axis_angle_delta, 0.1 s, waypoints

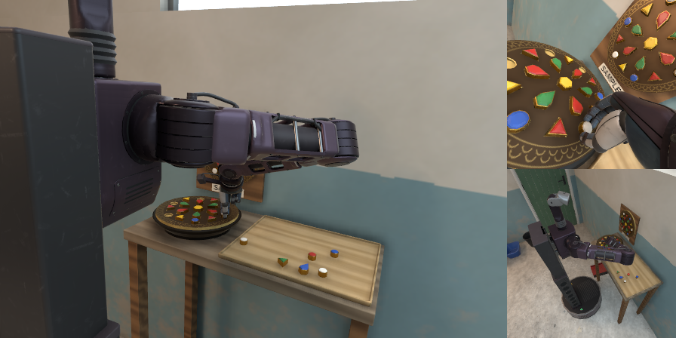R 436 -71 60, 0 0 -100, 92 40 0, 15, tips 13 26 104, 20 54 105, 5 53 105, -9 36 47, -18 35 43. Base. Camera -351 -411 422, 92 31 -25, 33 -94 7

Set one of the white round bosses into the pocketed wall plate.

position: 0.0 0.0 0.0; rotation: 0.46 0.40 0.80 0.7; gripper: 0.1; thumb: 0.0 0.9 -0.3; index: -0.1 -0.4 -0.1; middle: 0.0 -0.4 -0.2; ring: 0.1 -0.1 0.0; little: 0.0 0.0 0.0
base: 0.0 0.0 0.0
